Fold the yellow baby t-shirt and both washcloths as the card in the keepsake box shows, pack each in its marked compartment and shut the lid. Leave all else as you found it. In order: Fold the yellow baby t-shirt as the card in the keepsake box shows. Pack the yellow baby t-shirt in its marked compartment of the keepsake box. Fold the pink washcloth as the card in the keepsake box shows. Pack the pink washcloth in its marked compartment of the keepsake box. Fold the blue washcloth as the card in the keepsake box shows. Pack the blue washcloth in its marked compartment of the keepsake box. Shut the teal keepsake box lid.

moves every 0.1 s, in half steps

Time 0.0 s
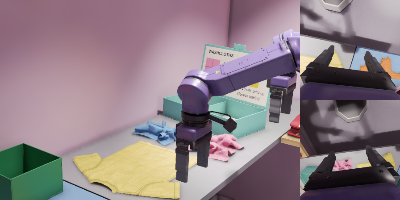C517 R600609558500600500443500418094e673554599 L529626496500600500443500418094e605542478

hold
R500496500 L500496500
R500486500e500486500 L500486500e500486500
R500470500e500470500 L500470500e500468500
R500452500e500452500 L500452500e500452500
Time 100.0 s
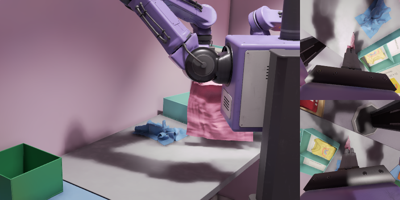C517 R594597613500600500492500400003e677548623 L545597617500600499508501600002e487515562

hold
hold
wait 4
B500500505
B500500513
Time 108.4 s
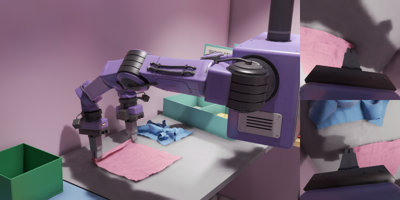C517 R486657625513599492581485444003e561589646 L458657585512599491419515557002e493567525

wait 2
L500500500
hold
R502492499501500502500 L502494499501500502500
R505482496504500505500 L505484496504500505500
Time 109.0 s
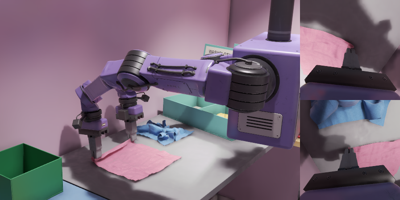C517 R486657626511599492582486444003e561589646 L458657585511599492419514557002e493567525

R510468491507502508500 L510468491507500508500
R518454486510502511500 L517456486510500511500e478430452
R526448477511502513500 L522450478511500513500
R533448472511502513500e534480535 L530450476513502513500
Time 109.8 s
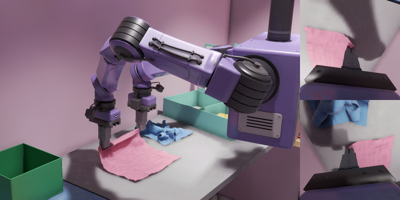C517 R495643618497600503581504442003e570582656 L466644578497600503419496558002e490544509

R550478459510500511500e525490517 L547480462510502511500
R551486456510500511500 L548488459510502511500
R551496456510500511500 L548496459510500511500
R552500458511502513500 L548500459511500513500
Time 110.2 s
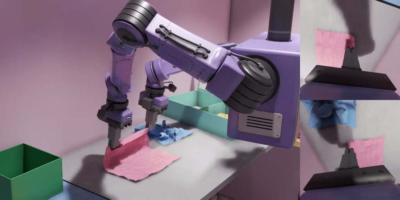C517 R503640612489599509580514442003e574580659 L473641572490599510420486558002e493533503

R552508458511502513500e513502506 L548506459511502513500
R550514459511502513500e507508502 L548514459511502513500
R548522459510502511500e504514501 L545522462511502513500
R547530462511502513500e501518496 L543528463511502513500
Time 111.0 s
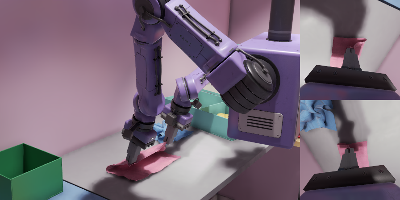C517 R518649600474594521575533443003e576585659 L488649560475594521425467557002e502523510

R524552477511502513500 L520550483513500513500
R516542484508500512500 L513540489512500511500
R511530490 L509528495507500508500
R507516496503500503500
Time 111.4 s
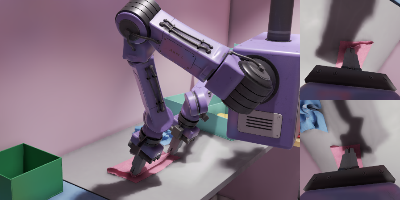C517 R521656597468591526572541444003e575590657 L491656557469592526427460555002e494533505

hold
L500500500501500502500
hold
hold
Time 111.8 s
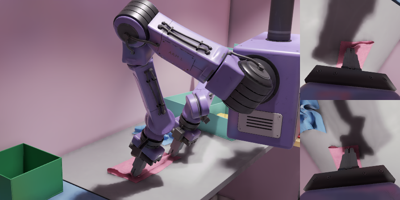C517 R522657596468591527572542445003e574590656 L491657557468591527428458555002e493534505

hold
R500500500501500502500 L504502494
R502502499501500502513 L510502491500500500515
L510502491
hold
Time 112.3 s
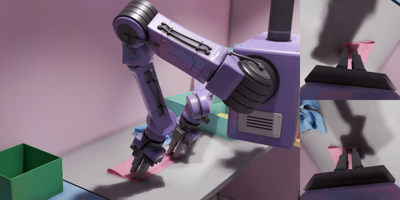C517 R522658596467591527572542445016e574590656 L492658556468591527428458555017e492534504

R502500499
hold
hold
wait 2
R507500496494500494500 L506500494494500496500
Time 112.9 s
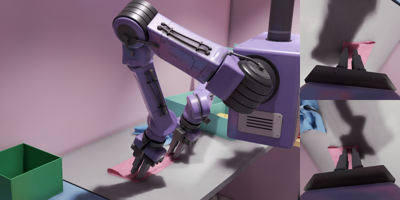C517 R522658596467591527572542445016e574591656 L492658556468591527428458555017e492535504

R514500491488500489500 L515502489488500489500
R524500484479500481500 L524500482482500483500
R529498480476498476504e518498511 L531498479476500476503
R531490478474498473500e516496510 L532490477475500474500
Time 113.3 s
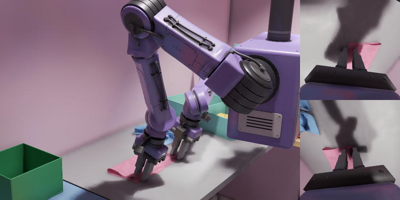C517 R526658593477596517576528441020e576590657 L496658553477596517425472559020e497530510

R531484478476500472500 L529484478476498472500e577444563
R525476481479504475503 L523476486482502476503e545460523
R517472486483512480500 L515470495486510482500e502482474
R508466493489520485504 L511464501489520485504e471496436
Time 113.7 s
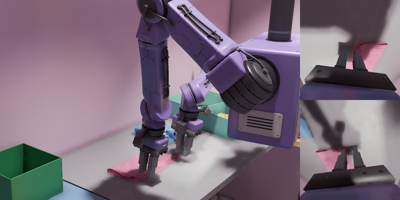C517 R530654591491599506577511437027e578588659 L500654551490599507424487563027e506522516

R502464499493526490500 L507460502490528489500e460504422
R501460504493530492503 L504456507493530490504e466506427
R501458508494530494500 L500452513493532492500
R500454513494532494504 L497446522494532494503
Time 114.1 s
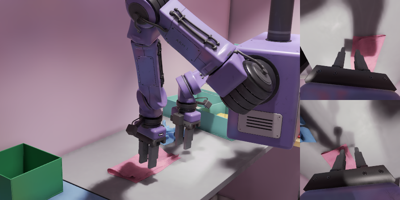C517 R530648591496600503567505426030e577584660 L500647552496600504433494574031e500523503

R497450516494532494500 L492442528494532494500
R494452514494528494500 L490444528494528496500
R492460513494522496500 L488452527494522496500
R495472510497516497500 L492468520497516497500
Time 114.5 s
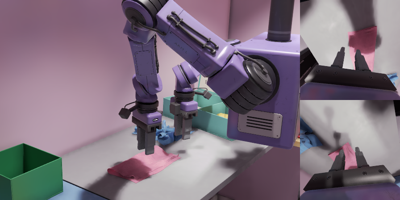C517 R529640594500600500553500415034e578578662 L499637557499600501447499585034e498523497

L495482512
hold
hold
hold
R500500500500508500500 L493500511500508500500
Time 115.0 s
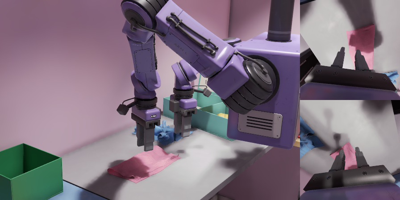C517 R529638594500600500550500414034e579577662 L498636558500600501450499586034e498523496

R500500500500516500500e503506501 L488500523499516498500
R500502500500528500500 L483502539499528496500
R498504501500536500500 L481504550498536494500
R499506503500542500500 L481506559498544494500
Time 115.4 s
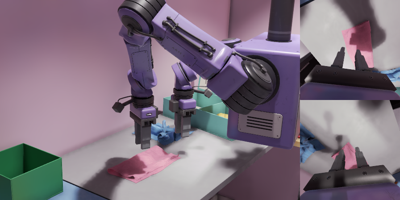C517 R529639594500600500541500409034e579577662 L496636562502600500459501591034e495527499

R499506503500544500500 L484506562498546494500
R501508502500546500500e500498500 L491508564499546496500
R498510501500546500500e497498499 L496508566499544496500
R498512501500546500500e497504497 L501510567501544496500
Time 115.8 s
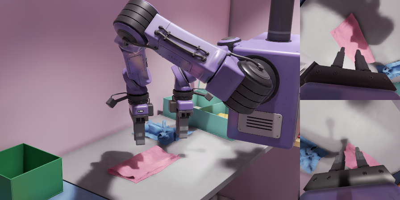C517 R529640595500600500514500401034e578576662 L494637574505600498487503599034e493535506

R497512503500544500500 L503512568500544494500
R497514503500544500500 L507514567500546494500
R497514503500544500500 L513516565498544494500
R496516501500544500500 L517518566498544494500
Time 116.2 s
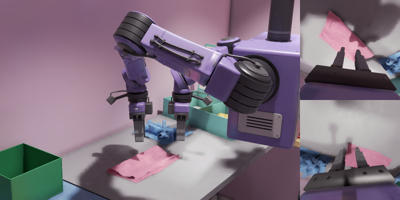C517 R528642595500600500491500400034e578576662 L494639583507600496509504599034e492543515

R496518501498544501500e502508499 L521520567498544492500e511558560
R494522502496544501500e504514501 L528526569497544490500e516564564
R490528503494546502500e509518501 L534534573496544489500e527572571
R487534504495544504500e506518500 L540544578494544489500e541578581
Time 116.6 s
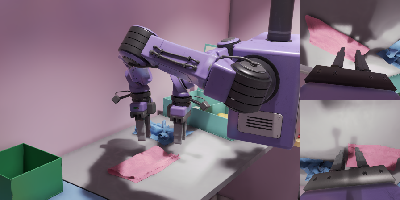C517 R527646595500600498463498407034e579577662 L498644596511599491538505593034e495553526

R487536504495544504500e506518500 L542548579494542489500
R489532506497536503500e504514499 L540544567496536493500
R491526505496528501500e504514499 L533534550498526494500
R496516501498516501500 L522520529499516496500
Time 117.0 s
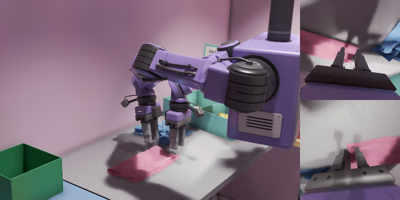C517 R525651596498600496443495418034e579580662 L505651608514598485557505582034e503566538

hold
hold
hold
hold
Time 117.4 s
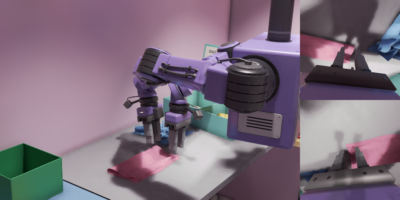C517 R525652596497600496441495420034e579581662 L506652609514598484560504580034e505568540

R499504498 L500504500501500502500
R497510499 L500510500
R497518497 L502518499
R497522497 L503524497503500501500
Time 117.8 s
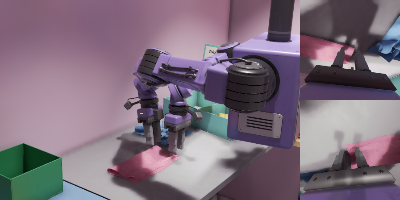C517 R525654596497600496441495420034e579581661 L506654609514598484560505580034e505568541

R498526494498500501500 L503526497
R498526494 L503526497
R496522495 L504522499501500502500
R497518497 L504516499
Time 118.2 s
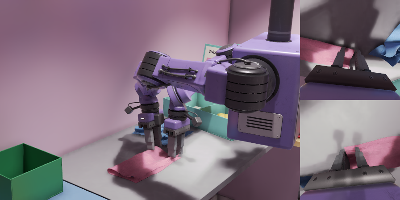C517 R524658595497600495441494420034e578583661 L507658609513598485560504580034e505570541

L502510499
hold
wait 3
R500502500 L500502500
R500504500 L499504498
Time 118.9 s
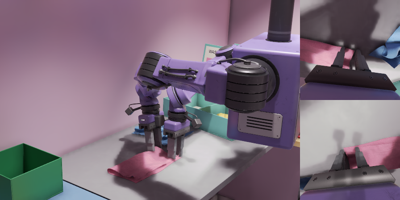C517 R524659595497600495441494420034e578584660 L507659609512598485560505580034e506571541

R500506500 L501506497
R500506500 L501506497
R500506500 L501508497
R500506500
